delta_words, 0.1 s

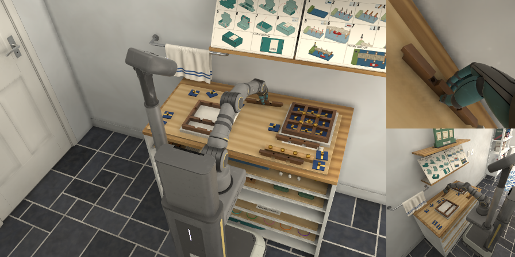R 259 1311 1574, 12 99 -4, 36 -1 93, 13, tips 12 27 105, 18 52 106, 3 53 105. Base. Camera 1341, -7 68 73, 99 11 0

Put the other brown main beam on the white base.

R left 4 up 18 near 1 close 13t500504499i500497499m500499499 B500500500
